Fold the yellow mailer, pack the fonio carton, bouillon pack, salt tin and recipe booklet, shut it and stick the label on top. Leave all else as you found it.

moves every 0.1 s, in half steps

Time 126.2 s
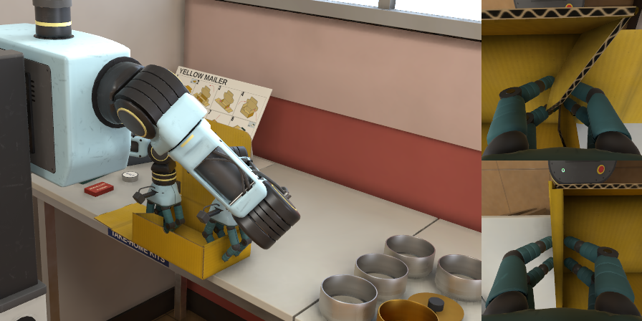C520 R501675573500600500425500566012t519484628i519512628m481512628r481484629e517616499 L462682608501600499427501568000t519498627i519483627m481494626r481509627e386619620

R500500500i500506501m500506501r500497500
Rt500497501i500508502m500508502r500495501
Rt500495503i500508503m500509503r500495502
Rt500495502i500507502m500507502r500495502
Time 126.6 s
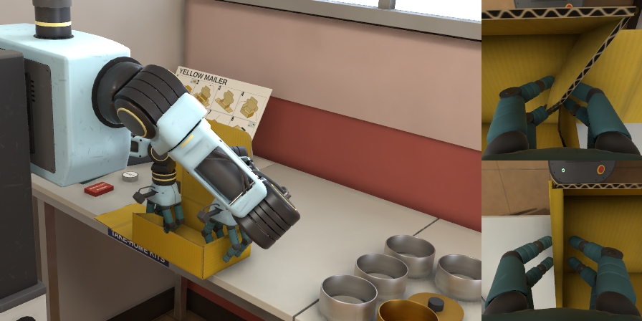C520 R501675573500600500425500566023t519480629i519519629m481519629r481480630e517616499 L462682608501600499427501568000t519498627i519483627m481494626r481509627e386619620

R500488500m500505501
R500464500t500498501i500503501m500503501
R503440499i500502501
R503426497500502500500r500499500
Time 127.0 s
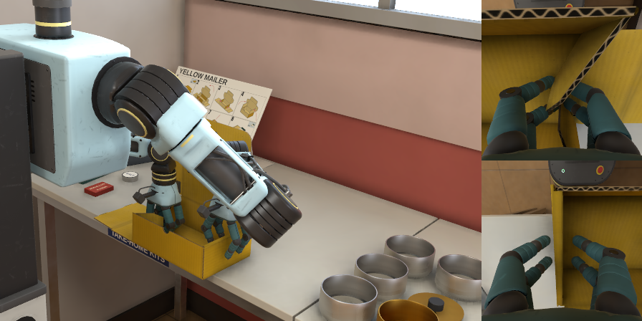C520 R501671573500600500425500566031t519476631i519523631m481524631r481477631e518615499 L462682608501600499427501568000t519498627i519483627m481494626r481509627e386619620

R510430489
R519444481
R525468477
R524492481
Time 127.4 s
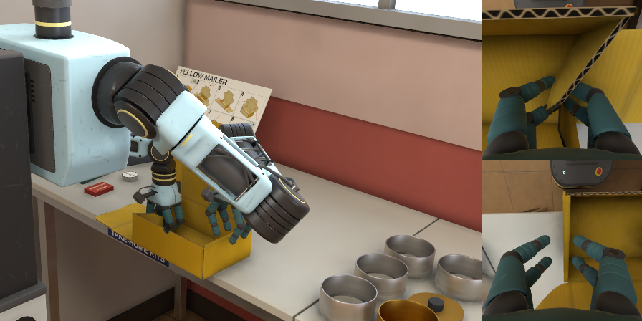C520 R504661571500600500426500567032t519476631i519524631m481524631r481476631e521612496 L462682608501600499427501568000t519498627i519483627m481494626r481509627e386619620

R515508486
R507518492
R503520497
R501522498
